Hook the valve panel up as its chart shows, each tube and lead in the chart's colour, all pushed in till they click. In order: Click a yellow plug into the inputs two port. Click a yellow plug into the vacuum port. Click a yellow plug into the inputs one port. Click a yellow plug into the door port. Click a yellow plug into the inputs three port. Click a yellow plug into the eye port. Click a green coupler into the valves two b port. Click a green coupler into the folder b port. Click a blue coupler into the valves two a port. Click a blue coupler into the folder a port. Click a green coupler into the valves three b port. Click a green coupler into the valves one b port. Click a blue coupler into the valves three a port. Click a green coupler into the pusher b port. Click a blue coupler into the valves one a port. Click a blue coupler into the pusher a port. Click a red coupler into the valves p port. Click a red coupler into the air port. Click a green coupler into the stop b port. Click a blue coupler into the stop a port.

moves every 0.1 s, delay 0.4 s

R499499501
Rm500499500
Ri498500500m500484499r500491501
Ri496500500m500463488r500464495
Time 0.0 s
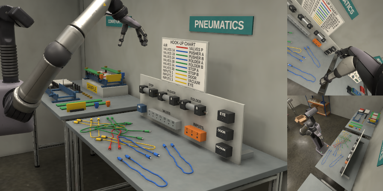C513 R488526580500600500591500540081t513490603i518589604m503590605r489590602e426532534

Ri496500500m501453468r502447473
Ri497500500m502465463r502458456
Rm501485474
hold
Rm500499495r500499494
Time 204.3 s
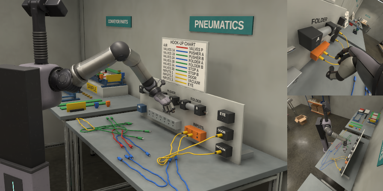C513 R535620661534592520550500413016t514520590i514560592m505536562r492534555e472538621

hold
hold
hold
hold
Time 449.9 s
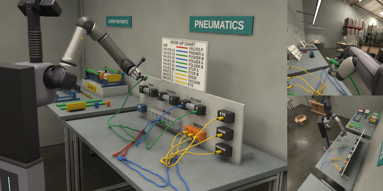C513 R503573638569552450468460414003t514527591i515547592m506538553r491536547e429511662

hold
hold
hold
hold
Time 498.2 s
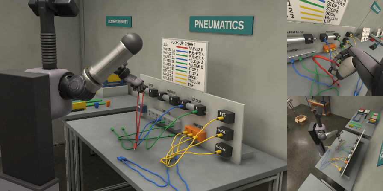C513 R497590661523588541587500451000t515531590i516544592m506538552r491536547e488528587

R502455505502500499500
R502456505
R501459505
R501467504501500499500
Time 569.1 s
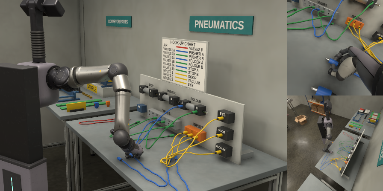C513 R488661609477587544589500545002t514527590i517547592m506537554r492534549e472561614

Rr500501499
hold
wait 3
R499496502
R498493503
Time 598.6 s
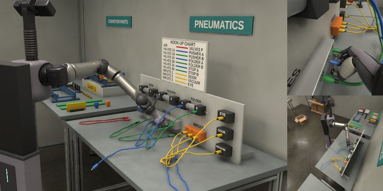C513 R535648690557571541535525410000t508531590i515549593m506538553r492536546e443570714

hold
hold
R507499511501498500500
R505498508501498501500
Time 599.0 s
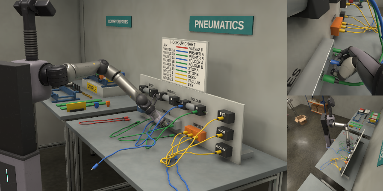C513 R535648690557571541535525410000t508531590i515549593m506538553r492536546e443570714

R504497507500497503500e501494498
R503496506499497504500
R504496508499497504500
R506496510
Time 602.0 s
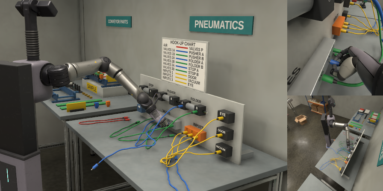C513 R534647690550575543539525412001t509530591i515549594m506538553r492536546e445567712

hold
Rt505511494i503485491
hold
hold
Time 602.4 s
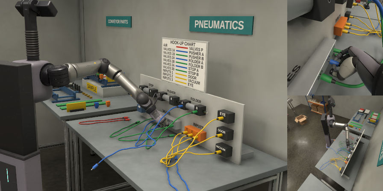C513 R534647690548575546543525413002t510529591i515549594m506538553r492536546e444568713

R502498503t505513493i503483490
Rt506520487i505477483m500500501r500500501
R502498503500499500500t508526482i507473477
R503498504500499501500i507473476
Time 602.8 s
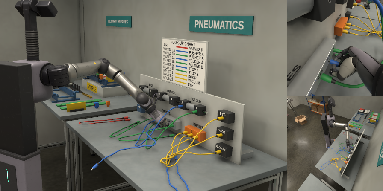C513 R534647690548575546543525413002t511529591i515549594m506538553r492536546e444568713

R504498505
R506498506500499501500m500500499
R508498508
R510498509500498501500
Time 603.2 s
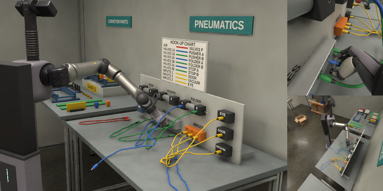C513 R534647690547575545543525413001t511530591i515549594m505538554r492536546e444568713

R510498510e508495491
R511498511e505497494
R509499511
R507499510
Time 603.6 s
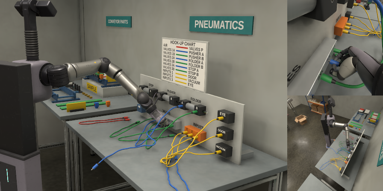C513 R534647690547576544543525413001t510530591i515549594m506538553r492536547e446566711

hold
R507499510
hold
hold
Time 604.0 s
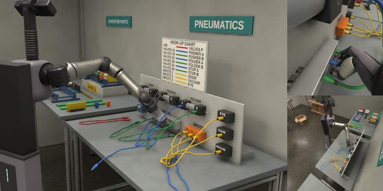C513 R535647691546577544543525413001t510530591i515549594m506538553r492536547e447566710

R505499507i507474479
R503499505t507519488i505479484m500499502r500499502
R501499503497499497500t506505496i502493493m500500505r500499504
R500499502494499495500t505495500i500505497m500498507r500497506
R499499502493499495500t505494501i500506498m500499507r500498507
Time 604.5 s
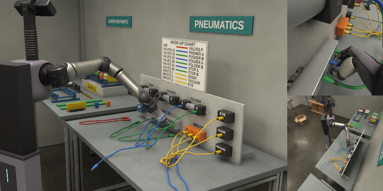C513 R535647691546577544543525413001t510530591i515549594m506538553r492536547e447566710

R498499501t503494501i499506499m500500505r500499507
R496499499t501497500r500501507
R495498497t500499499m500501503
R492496495
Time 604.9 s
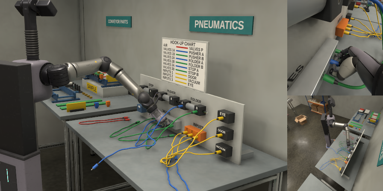C513 R536647691548577541544519412004t513528590i515551591m506536558r492533551e445566712

R489493493t499496500i499506500m500500501
R484487490m500500499r500501501
R480482489500500500500r500500499
R474478486499500501500i500499500r500500497
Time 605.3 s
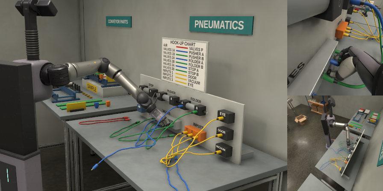C513 R534646691549578540545516412010t515524590i514556591m506537563r492533557e443568714

R468477484498500502500
R462479481495500503500
R457484479493501505500
R452490477490501507500
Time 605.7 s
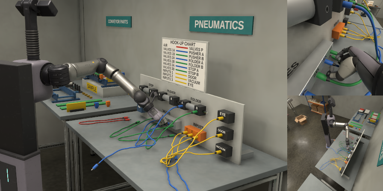C513 R529643687549578539545517412017t514520591i514561591m506537562r492534558e437567719

R449494476489501508500
R448497476488501509500
R448499477488502509500
R450502478489502508500
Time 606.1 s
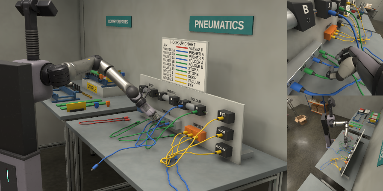C513 R516636681546582535544513411016t514520591i514559591m506537562r492534556e429563724

R453506479491501507500
R459511482494501505500
R465514485496500504500
R474513489497500503500e492514504
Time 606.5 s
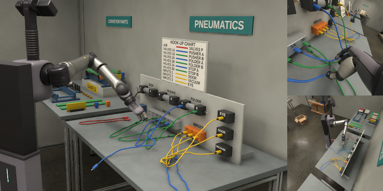C513 R499636672538590522541505409016t514520591i514559591m506537562r492534556e421561728

R481510492e496507502
R489505495
hold
hold
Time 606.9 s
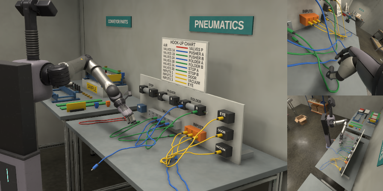C513 R485640666533593515540501409016t514520591i514559591m506537562r492534556e415568731

hold
R501503500500501500500t500501500
R503508499500503500500t500504499i500496499r500500499
R506516498500505500500t500502500i500498500r500499500
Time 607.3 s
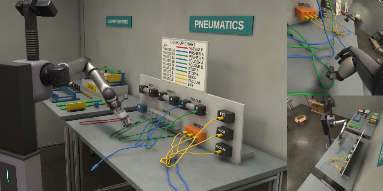C513 R482642664531594514541500409016t514520591i514559591m506537562r492534556e415568731

R509522496500507500500t501505499i501496499m500500499r500500499
R511527496499507500500t500499500i500500501m499500500r500500501
R512529495499508500500
R511528496500507500500m500500501
R508525496500506500500
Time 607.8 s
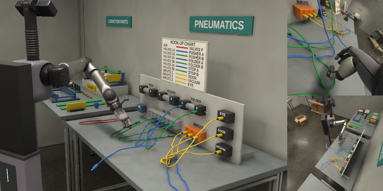C513 R483645664532594513537500407012t514522590i514557591m506537562r492534555e419569730

R505521498
R501516499r500500499
R500511500500501499500
R499507500
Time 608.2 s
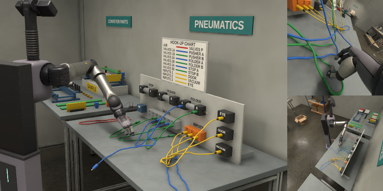C513 R487655662533594510529500404013t514521590i514557592m505537562r492534556e426573726

R499504500
hold
hold
Rt500504500i500496500
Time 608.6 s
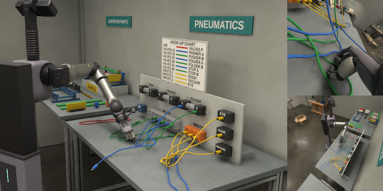C513 R488661662533594509526500404013t514521590i514557592m505537563r492534555e427576726

Rt500505500i500495500
hold
Ri501495500
Rt500502500i501495500
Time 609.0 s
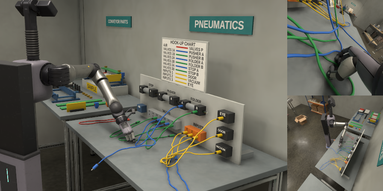C513 R488661661533594509526500403012t514522590i514556591m505537563r492534555e427577726

Rt500502500i501495500
Rt499503500i500495500
Ri500495500
Rt499503501i500495500
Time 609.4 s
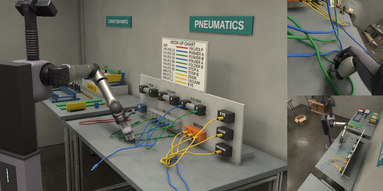C513 R488661662533594509526500403005t515526590i515550592m505537563r492534555e427577726

Rt500504500i501495499
Rt500504500i501495499
Rt500500499i500499499
Rt501510495i502490493m500500499r500500499
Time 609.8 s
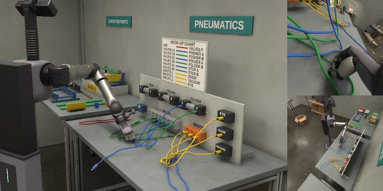C513 R488661662533594509526500403000t515528590i516544592m505537563r492534555e427577726

Rt502519489i504483486m500500497r500500497
Rt504525483i506478480
Rm500500497r500500498
Rm500500497r500500498
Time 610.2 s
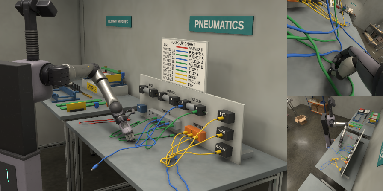C513 R488661661533594509526500404000t515529590i516543592m505537562r492534555e427577726

Rr500500498
Rm500500497r500500498
Rr500500498
Rt504525482m500500498r500500498
Rm500500498r500501498
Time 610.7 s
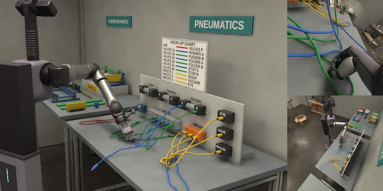C513 R488661662533594509526500404000t515530590i516543592m506537558r492534551e427577726

Rm500500498
R497498499i506478479m500500498r500501499
R494496497500501500500m500501498r500501499
R489492494500502500500
R484487492500503500500t504523483i506479480r500501499
R479485489500505501500t503520487i505482485m500500499
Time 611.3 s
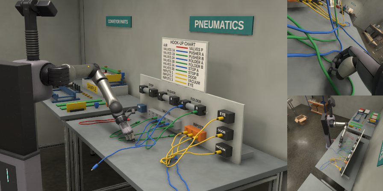C513 R488661662533594509526500404000t515530591i516543592m506537554r492535548e427577726

R476484486500508502500t502515491i504485489r500501498
R474485481500512503500t501513493i503487491r500501499
R472486477500515504500
R471487475501517505500r500500501
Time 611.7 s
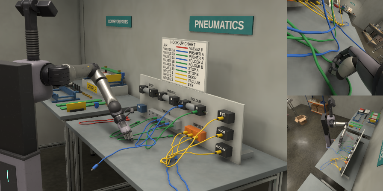C513 R485659660533594508524500403000t515530591i516543592m506538552r492536547e425575727

R471487475501517506500m500500501
R470487475501518506500
R471487475501517506500
R474484477501517504500
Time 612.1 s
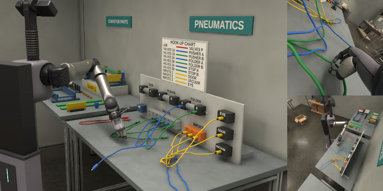C513 R475653652530595503508501400000t515529591i516543593m506538552r492537546e430565724

R478481479501516503500
R485474483501514500500
R492469487500512498500e498454459
R498464490498510495500e488457467
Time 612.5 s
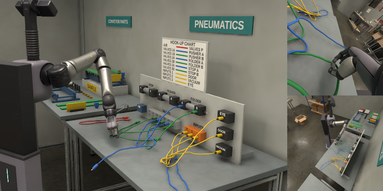C513 R466650644525597499489502401000t515529591i516543593m506538553r492537547e440549711

R500462492497510494500e482459470
R502461492497510494500e478461470
R503461492497510494500
R503462492497509494500
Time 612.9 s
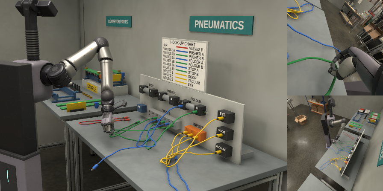C513 R462639638525597496472503404000t515529591i516543593m506538553r492537547e440532696

R503464493497508495500
R501471495497507496500
R501479497498505497500
R500488498
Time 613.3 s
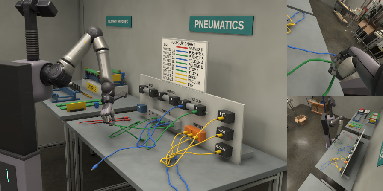C513 R464626635531594489461502408000t515529591i516543593m506538553r492537547e432519686

hold
hold
hold
R500495501500502498500
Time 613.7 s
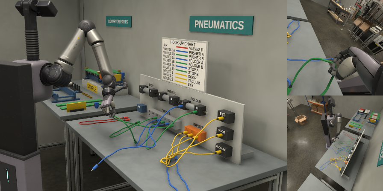C513 R464619633534593485456502410000t515529591i516543593m506538553r492537547e426514682

R502489501501504495500
R505480501501508491500
R507474501501511488500
R509470500501514486500
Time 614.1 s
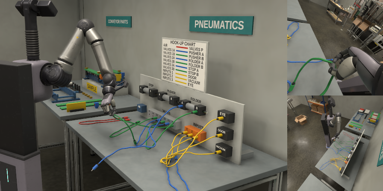C513 R464618633534593485455502411000t515529591i516543593m506538553r492537547e426514682

R510470499501516486500
R511476496500518489500t502516491i503485489
R512484492499520492500t502519488i504483486
R513492488498521496500t503521487i505481484e519507497
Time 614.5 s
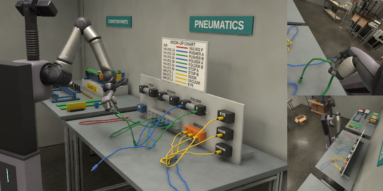C513 R467611633542589482447508415000t515529591i516543593m506538553r492537547e420511680

R513498485498522499500t503523485i505480482e527511496
R512501484499523500500t504524482i506478479
R512502483499523500500t504525481i506478478
R512502483499523500500
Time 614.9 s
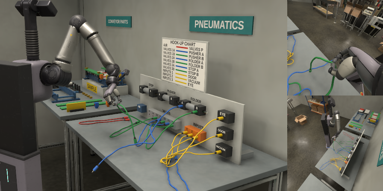C513 R471604631548583472432515429000t515530591i516543592m506538553r492537547e420510678

R512502483499522500500
R512502483499522500500
R511502484499520501500
R509501487499517501500
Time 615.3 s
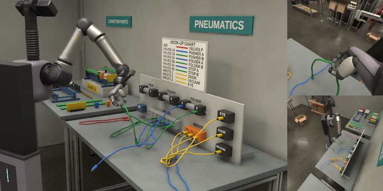C513 R475604625538583459415514449000t514530591i516543592m506538553r492537547e430515675

R506501491499512500500
R503500495
hold
hold
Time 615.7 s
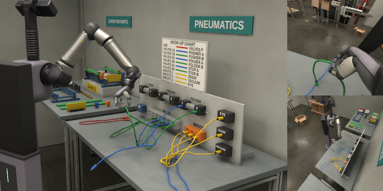C513 R479605619526583450405513472000t514530591i516543592m506538553r492537547e439520670

hold
R499499500500500500500
R500498500499501500500
R501496501498501500500
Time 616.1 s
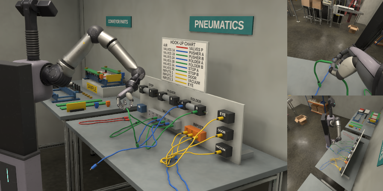C513 R481605617522582447403513480000t514530591i516543592m506538553r492537547e441522669

R503493501495501499500
R505489501492501498500
R507486500489501498500
R508485500488501498500e504506511
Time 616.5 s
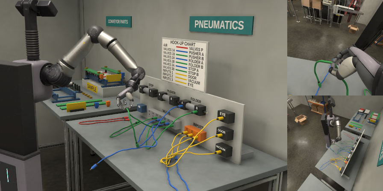C513 R481605617522582447403513480000t514530591i516543592m506538553r492537547e441522669

R507489499489501499500e505506506
R505495498491501499500e506506503
R501503496
R498510494497501501500
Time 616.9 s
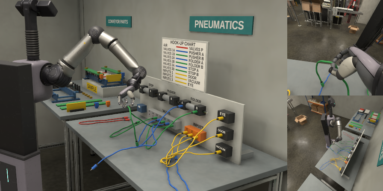C513 R483602617522576439403513480000t514530591i516543592m506538553r492537547e442523673

R496514493500500502500
R495517493501500502500
R494519493502500502500
R492522495503500502500
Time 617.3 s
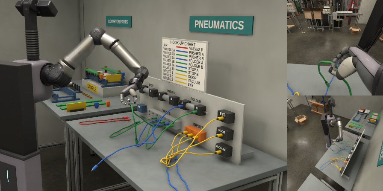C513 R485601615522570432403511480000t514530591i516543592m506538553r492537547e444525674

R490526496505500503500
R488531497506501503500
R487534498507501504500
R486535498508501504500t504523483i506478480
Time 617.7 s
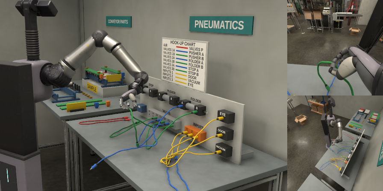C513 R484607613520571433402509481000t514530591i516543593m506538553r492537547e446528672

R486535499508501504500t503520487i504481484m500500499r500500499e510512478
R486535500508501503500t502516490i503485488e509513475
R487535501509501503500t502513492i503487490e509515476
R489534501509501503500
